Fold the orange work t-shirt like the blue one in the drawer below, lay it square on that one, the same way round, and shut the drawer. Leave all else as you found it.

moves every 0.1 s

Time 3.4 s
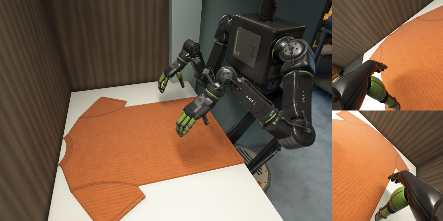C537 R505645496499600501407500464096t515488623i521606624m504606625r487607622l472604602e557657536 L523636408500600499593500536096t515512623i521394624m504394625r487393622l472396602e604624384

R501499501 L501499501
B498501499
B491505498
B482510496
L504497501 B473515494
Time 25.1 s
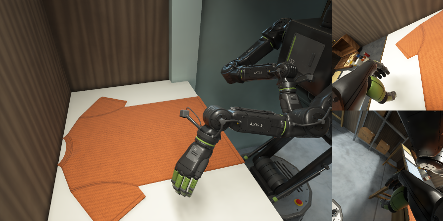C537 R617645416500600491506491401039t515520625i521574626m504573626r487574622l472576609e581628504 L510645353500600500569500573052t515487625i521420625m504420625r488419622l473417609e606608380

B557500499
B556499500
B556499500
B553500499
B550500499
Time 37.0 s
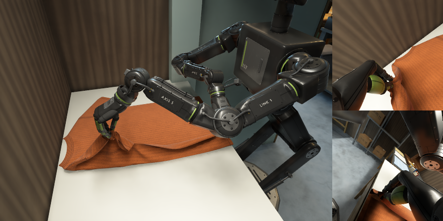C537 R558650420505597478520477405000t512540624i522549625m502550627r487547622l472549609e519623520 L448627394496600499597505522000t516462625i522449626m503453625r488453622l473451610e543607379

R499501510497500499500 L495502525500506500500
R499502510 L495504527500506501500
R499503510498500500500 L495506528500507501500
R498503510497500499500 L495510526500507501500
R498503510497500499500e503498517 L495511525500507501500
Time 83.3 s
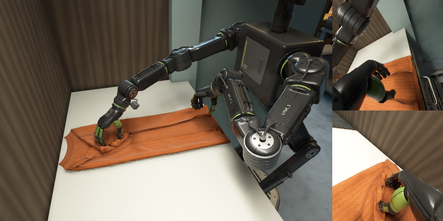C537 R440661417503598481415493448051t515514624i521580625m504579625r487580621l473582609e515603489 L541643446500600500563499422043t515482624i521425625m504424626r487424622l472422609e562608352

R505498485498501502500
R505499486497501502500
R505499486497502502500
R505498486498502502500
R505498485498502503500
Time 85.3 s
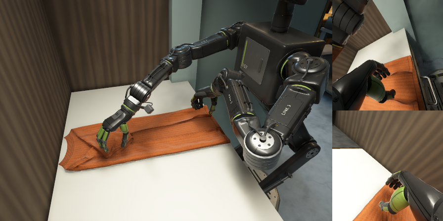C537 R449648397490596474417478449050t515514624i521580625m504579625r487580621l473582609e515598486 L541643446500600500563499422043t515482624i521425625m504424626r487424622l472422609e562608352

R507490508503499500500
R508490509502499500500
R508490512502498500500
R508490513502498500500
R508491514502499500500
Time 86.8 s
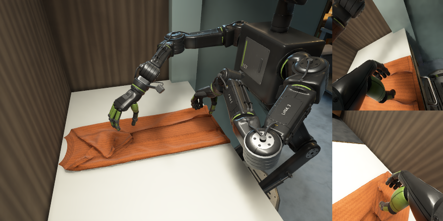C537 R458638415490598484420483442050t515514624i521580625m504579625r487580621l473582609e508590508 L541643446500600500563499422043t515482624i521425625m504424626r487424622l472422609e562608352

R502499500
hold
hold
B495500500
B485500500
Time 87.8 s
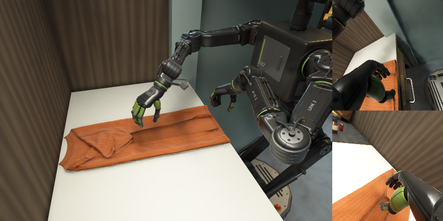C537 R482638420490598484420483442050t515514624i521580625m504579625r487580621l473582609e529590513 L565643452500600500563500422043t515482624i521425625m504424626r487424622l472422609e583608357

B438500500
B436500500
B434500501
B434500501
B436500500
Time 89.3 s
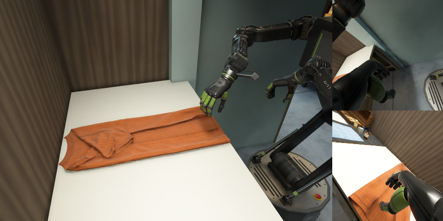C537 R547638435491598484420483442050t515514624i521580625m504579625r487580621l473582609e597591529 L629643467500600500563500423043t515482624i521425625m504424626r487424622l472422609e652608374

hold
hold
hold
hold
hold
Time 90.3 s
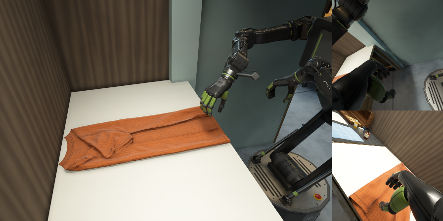C537 R548638436490598484421483442050t515514624i521580625m504579625r487580621l473582609e598594529 L630643467500600500563500423043t515482624i521425625m504424626r487424622l472422609e652608374

R501499500e506529495
Re507528493
Re508526492
R502499501e509526489
R502499501500500500500e511526489
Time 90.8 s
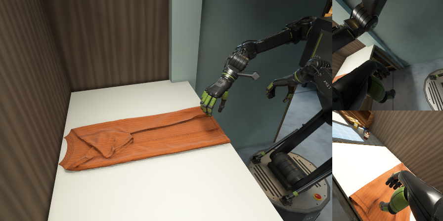C537 R548638436490598484420483442050t515514624i521580625m504579625r487580621l473582609e602609526 L630643467500600500563500423043t515482624i521425625m504424626r487424622l472422609e652608374

Re512524487
R501499500e513522485
Re514521483
R501500500500500500500e514519483
Re509511488
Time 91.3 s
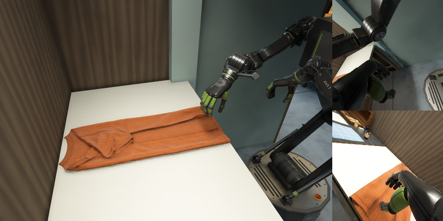C537 R548638435491598484420483442050t515514624i521580625m504579625r487580621l473582609e609621518 L630643467500600500563500423043t515482624i521425625m504424626r487424622l472422609e652608374

R501499501
hold
hold
R502499507499501502500t500495500i500505500m500505500r500505500l500505500 L497500495501497502500t500509500i500491500m500491500r500491500l501494500
R503500514498501503500 L492500489502494504500
R504502521498502505500 L487500483504492505500t500507500
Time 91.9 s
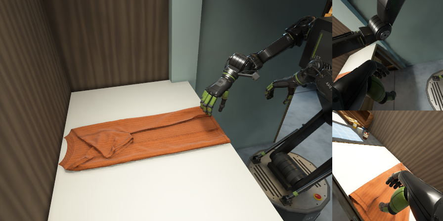C537 R548638438488598483420480443057t515511624i521583625m504583625r487583621l472586609e610625520 L628643465497600501567503426055t515488624i521418626m504418626r487417622l473417609e655608372

R504502525498503507500i500501500 L482501479505490507500l500496500
R505503527497503507500e507516531 L479503476506487508500l499497500
R506505528497503508500e509515533 L476504475506486509500
R505506528497503509500 L474505475506486509500
R505507526496503508500 L473505476507485509500
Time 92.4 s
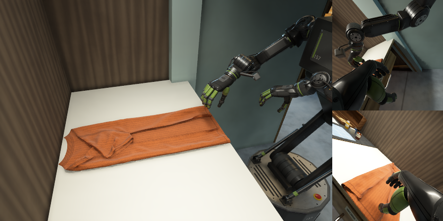C537 R550641453472594479422465449060t515509624i521584625m504584625r487585621l473587609e615634536 L615645452481598510581521445060t515491624i521416625m504415626r487415622l472414609e671611362

R505508524496503508500 L472506478507485509500
R506508522496504509500 L471506481506486510500
R506509521496504509500 L471506483505486511500
R506510521495503509500 L470507485504486511500
R506511521495503509500 L468508486503487512500e503521510
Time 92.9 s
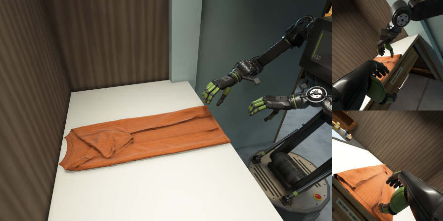C537 R552645464455586474426448457060t515509624i521584625m504584625r487585621l473587609e627644549 L598649440460591512586542471060t515491624i521416625m504415626r487415622l472414609e679619363

R506512520495503509500 L467508487502487513500e501523513
R506513517495503509500 L467509488502487514500e500527517
R506514514495503509500 L466510488502487514500e499529521
R505516510495503508500 L466512489502487513500e498530526
R502517506496503508500 L466513490502487512500e496530529
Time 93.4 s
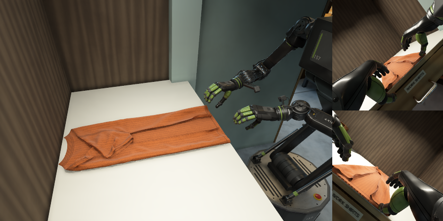C537 R555652472440574469434433467060t515509624i521584625m504584625r487585621l473587609e643652555 L578654433437578504578563493060t515491624i521416625m504415626r487415622l472414609e679633373

R498519501498502505500 L467515492502490510500e493524528
R495519499 L471515494501494507500
R493515498 L477513495
R494512498 L483511496500499501500
R497506499 L491505498
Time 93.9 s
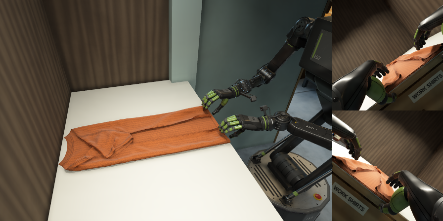C537 R552662472437571469436429469060t515509624i521584625m504584625r487585621l473587609e648656550 L563662429430571498571570502060t515491624i521416625m504415626r487415622l472414609e675641384

L498500500
hold
hold
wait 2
R500498501
hold
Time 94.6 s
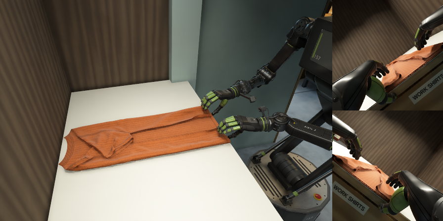C537 R551662472437571469436429469060t515509624i521584625m504584625r487585621l473587609e648656550 L562662428429571498571571502060t515491624i521416625m504415626r487415622l472414609e674642384

R500498501
hold
hold
R501503500 L501503501
R501506500 L501507501
R502509500 L501509500
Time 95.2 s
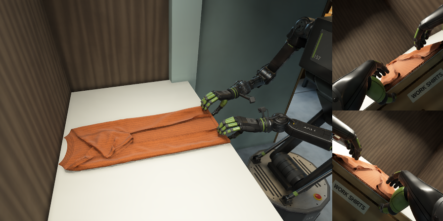C537 R551664472436571469436429469060t515509624i521584625m504584625r487585621l473587609e649656549 L562664429429571498571571502060t515491624i521416625m504415626r487415622l472414609e675642385

R502510501 L502509500
R502510501 L502510501
R502510500 L501510501
R502510500 L501509500
R502507501 L501507500
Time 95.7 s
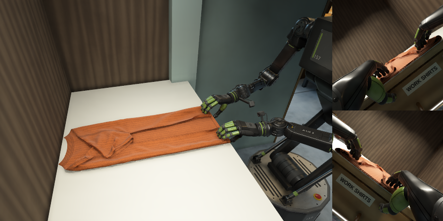C537 R552670472437571469436429469060t515509624i521584625m504584625r487585621l473587609e652658547 L562670429429571498571571502060t515491624i521416625m504415626r487415622l472414609e676645387

R501503501
L501500501
Lm500501500
hold
Ri500499500m500499500
hold
Lm499501499
Rm500498499 Li500501500
Ri500498500
Lm500501500
R501500500m501498500 L501500500e498498498
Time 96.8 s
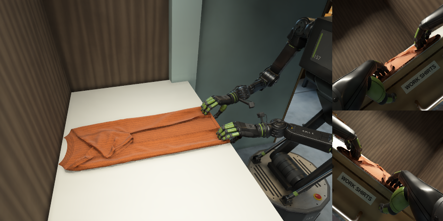C537 R552671472436571469436429469061t515509624i521585625m504585625r487585621l473587609e653658546 L562671429429571498571571502060t515491624i521415625m503415625r487415622l472414609e677645388

R501501500 L501501500
R501502501 L501502500
R503502501 L503502501
R505501501 L505501502
R506501502m500497500 L506501502i500502500m501502501r501500500
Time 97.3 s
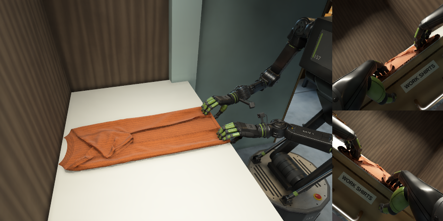C537 R553671472436570469437429469061t515509624i521585625m505585625r487585621l473587609e654658546 L563671429429570498570571502061t515491624i521414625m504414625r487415622l472414609e677645388

R507501502i499497500 L507501502i500503500
R508501503 L508501502m501503500
R508501503i500496500 L508501502m500504500
R507501503m499496500 L508501502i500504500
R507501502i500496501 L508501502m500504499
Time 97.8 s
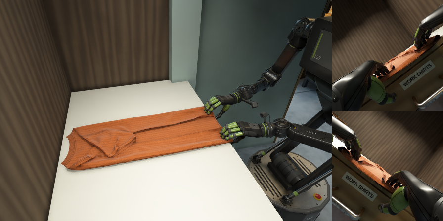C537 R556671473436570469437429469061t515509624i521585625m504586625r487585621l473587609e657659548 L567671430429570498570571502062t515491624i521414625m504414626r488415622l472414609e679646387

R507501502 L508501502i500504500m500505499
R507501503i500495500m500496500 L507501502
R506501503 L506501501i500504500
R504502502m501496500 L505501501i500504500
hold
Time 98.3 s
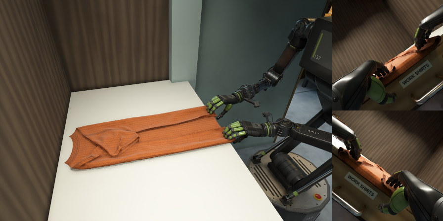C537 R559671474436570469437429469060t515509624i521584626m504585626r487585621l473587609e659659548 L570671430429570498570571502060t515491624i521416625m504415625r488415622l472414609e682646386

Lm500504500
hold
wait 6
Rm500496499e497499504
Re491496511
R501501501e485493516 Lm499504499
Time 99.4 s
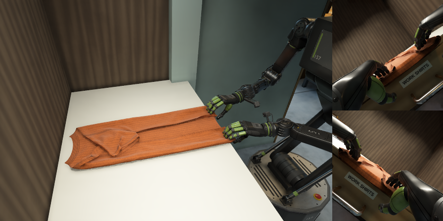C537 R559671474436570469437429469060t515509624i521584625m504584625r487585621l473587609e658659550 L570671430429570498570571502060t515491624i521416625m504416625r488415622l472414609e682646386

Re482491518
Re479489519
Re478487518
Rm500497500e477486517
R501502501499500501500i500497500e483489512 L501502500500500501500m501503500
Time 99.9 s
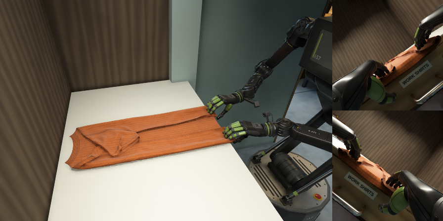C537 R559671474436570469437429469060t515509624i521584625m504584625r487585621l473587609e647653560 L570671430429570498570571502060t515491624i521416625m503416625r488415622l472414609e682646386

R500502501498500503500e496498503 L500503500500500503500
R500503500497500505500e509506495 L500503500500499506500
R500504500496500508500 L500504500500499509500
R500505500496500510500i500498500m500498500e516509488 L499506500500500510500i500502500
R499506500496501510500e507505492 L499506500500500511500m500502500
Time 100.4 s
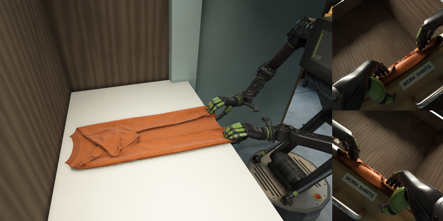C537 R558672474427558465448419475059t515509624i521583625m504583625r487585621l473587609e651655557 L569672430419558497558581502059t515491624i521417625m504417625r488415622l472414609e685650391

R499506499495500510500i500499500e500501495 L499506500499500511500
R498505499495500510500m500498500 L498506500499500511500i499501500
R498505498495500510500 L497505500500500512500
R498504498495500510500m500499500 L497505500500500512500m500502500
R498504498495499510500 L497505500500500511500
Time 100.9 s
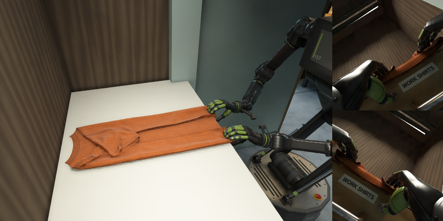C537 R557673473417539460465408483060t515509624i521584625m504584625r487585621l473587609e648655555 L567674430408538497538592501060t515491624i520416625m504416625r488415622l472414609e682651395

R498504498495499510500i500499500 L497504500500500511500m500501500
R498503498495500510500 L497504500499500510500
R498502498496500508500 L498503500499500508500i500501500
R499501498498499505500 L498502500500500505500
Li501502500
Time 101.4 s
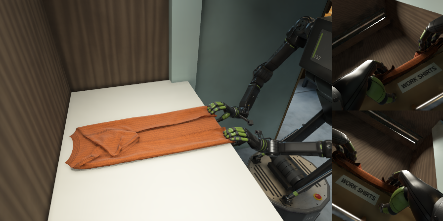C537 R556674473413524457478403490060t515509624i521584625m504584625r487585621l473587609e642654549 L566674430403524496524597501060t515491624i520416625m504416625r488415622l472414609e676651400

R501500499500500500500
hold
hold
R500500500i500499500
Li500502501m500501501
hold
hold
Ri500499500 Li500502500
hold
Lm500502499
Ri500500499m500499500 Li500502499
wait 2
Ri500499501
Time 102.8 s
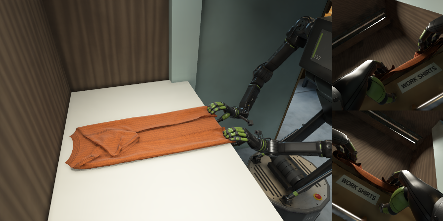C537 R556674473413524458478403490061t515509624i521585625m504585625r487585621l473587609e642654549 L566674430403524496524597501060t515491624i521415625m504415625r488415622l472414609e676651400

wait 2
R500499500 Li499503500
Rt500505500i500495500m500494500r500495500l500495500 Lt500495500i500507500m500506500r500505500l500505500
R500498500m500495500 L501499501i500506500m500505500
R500497500t500505500m500495500r500495500l500495500 L500498501t500495500m500505500r500505500l500505500
R500497500t500504500i500495500m500495500r500495500l500495500 L500498500t500496500i500505500m500505500r500505500l500505500
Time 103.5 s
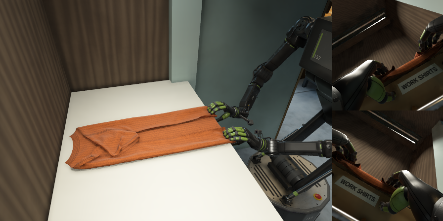C537 R556673472413524458478403490052t515514624i521581626m504581625r487581622l473581609e642653549 L566674430403524496524597501052t515486624i521419625m504419625r488419622l472419609e676651400

R500497500t500504500i500495500m500495500r500495500l500495500 L500498500t500496500i500505500m500505500r500505500l500505500
R499497500t500504500i500495500m500495500r500495500l500495500 L500498500t500496500i500505500m500505500r500505500l500505500
R500497500t500504500i500495500m500495500r500495500l500495500 L500497500t500496500i500505500m500505500r500505500l500505500
R500496500t500504500i500494500m500494500r500495500l500495500 L500497500i500505500m500506500r500505500l500505500
R499496500t500504500i500494500m500494500r500495500l500495500 L500497500t500496500i500505500m500506500r500505500l500505500
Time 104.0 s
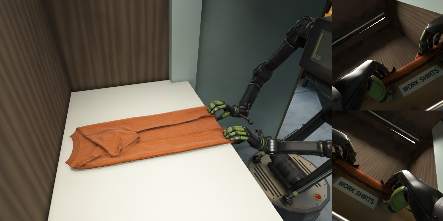C537 R555672472413524458478403490040t515520624i521574626m504575626r487574622l473573609e642653550 L565672430403524496524597501044t515483624i521424625m504424626r488425622l472426609e676651399

R499497500t500504500i500494500m500494500r500495500l500495500 L500497500t500495500i500505500m500506500r500506500l500505500
R500497500t500504500i500493500m500494500r500495500l500495500 L500496500i500505500m500506499r500506500l500505500
R500496500t500505500i500493500m500494500r500494500l500495500 L500496500t500495500i500505500m500507499r500506499l500505500
R499496500t500505500i500493500m500493500r500494500l500495500 L501497500t500494500i500505500m500506500r500506499l500505500
R499497500t500505500i500492499m500493499r500494500l500495500 L501497500t500494500i500506500m500506500r500506499l500505500
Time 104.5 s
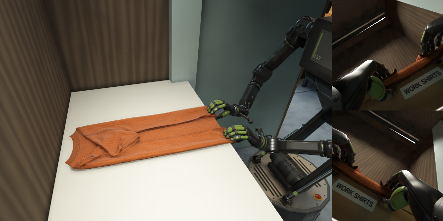C537 R555670472413524458478403490029t515524625i521567626m504568626r487567622l473565609e642653551 L565671430403524496524597501032t515478625i521430626m504431626r488432622l472433609e677651398

R500496500t500506500i500491499m500493499r500494499l500495500 L501496501t500494500i500506500m500506500r500505500l500505500
R500496500t500507499i500491499m500493499r500493499l500495500 L502496501t500494500i500506500m500507499r500505500l500506500
R501497500t499507499i500492499m500493499r500494499l500495500 L502497501t500494499i500507499m500507499r500505500l500506500
R501497500t499507499i500492499m500493499r500494500l500495500 L501497501t500494499i500507499m500507499r500506500l500506500
R501497500t500505500i500492499m500494499r501495500l500495500 L501497501t499495500i500506500m500507500r500506500l500506500
